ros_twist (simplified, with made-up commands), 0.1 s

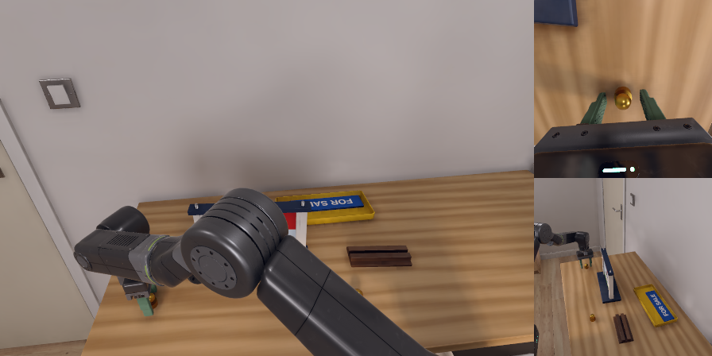R 470 578 20, 0 0 -100, -99 -12 0, 55. Camera -43 293 682, 84 -1 -54, -3 -100 -3

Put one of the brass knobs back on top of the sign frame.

twist: {linear: {x: 0.000, y: -0.001, z: -0.009}, angular: {x: 0.00, y: 0.00, z: 0.00}}
gripper: {position: 0.055}
